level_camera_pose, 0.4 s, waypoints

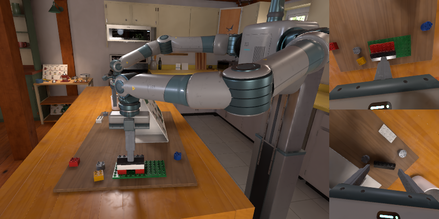R -283 393 1182, 0 100 0, -61 0 79, 106. L -109 383 595, -1 100 0, 100 1 9, 0. Base. Camera 1430, 1 32 95, 100 -3 0
R429598545500600500439500579106 L473596399499600500600501509000 B500500500

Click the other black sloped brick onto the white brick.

R429599545500600500439500579106 L473601399500600500600500509000
